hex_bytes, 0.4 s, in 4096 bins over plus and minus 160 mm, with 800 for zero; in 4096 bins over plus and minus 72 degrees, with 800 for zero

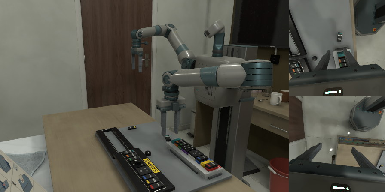R -56 290 1709, 0 100 0, 40 0 -92, 128. L 123 463 970, 0 100 0, 91 0 41, 56. Base. Camera 545, 0 28 96, 100 -1 0

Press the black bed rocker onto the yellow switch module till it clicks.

7F97F4808800800800000D1F5DB8087FA80786E8F7800800800
